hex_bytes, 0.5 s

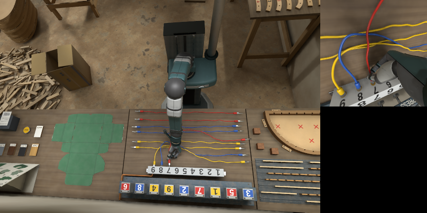R -123 1353 177, -59 43 -68, 62 79 -3, 0, tips 16 38 125, 18 53 126, 6 44 67. Base. Camera 1388, -13 92 37, 99 14 0

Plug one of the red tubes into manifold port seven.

7807DE8798037F17F1FFA7F27EC80A7FD80F7FC80080D7DE7FA8007FE
